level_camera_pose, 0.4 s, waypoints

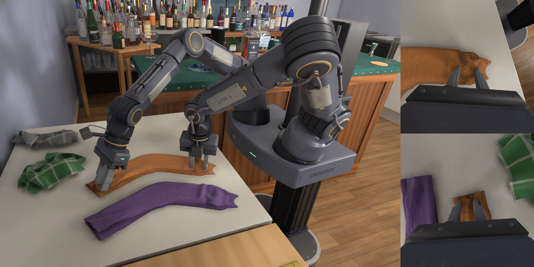R -261 501 577, -33 90 -29, -67 0 74, 28. L 18 503 689, 3 98 21, 98 1 -17, 33. Base. Camera 1301, 2 49 87, 100 -4 0
R435625394467590471433500574028 L504626422503598521598501483033 B500500500

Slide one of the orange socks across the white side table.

R435625394467590471433500574034 L506626422503598521598501483040
